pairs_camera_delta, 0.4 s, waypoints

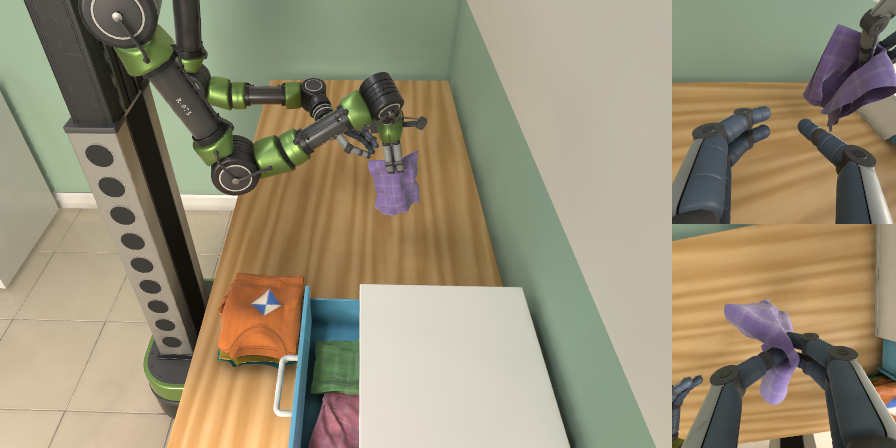R 147 -141 1252, 20 75 62, -11 65 -75, 0, tips 0 -4 141, 12 8 145, -12 8 145. L 89 -202 1403, 81 58 -5, -41 50 -76, 30, tips 0 24 145, 12 -23 146, -12 -23 146. Base. Camera 1765, -1 -74 -67

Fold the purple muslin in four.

R: position x=+25 y=-19 z=-2 rotation rx=+4.8 ry=+11.8 rz=+13.9 thumb thumb_x=+0 thumb_y=+11 thumb_z=-6 index index_x=+0 index_y=-13 index_z=-6 middle middle_x=+0 middle_y=-13 middle_z=-6 | L: position x=-1 y=+8 z=-13 rotation rx=+1.6 ry=+10.4 rz=-1.0 thumb thumb_x=+0 thumb_y=+0 thumb_z=+0 index index_x=+0 index_y=+0 index_z=+0 middle middle_x=+0 middle_y=+0 middle_z=+0 | base forward=+0 left=+1 turn_left=+0.0
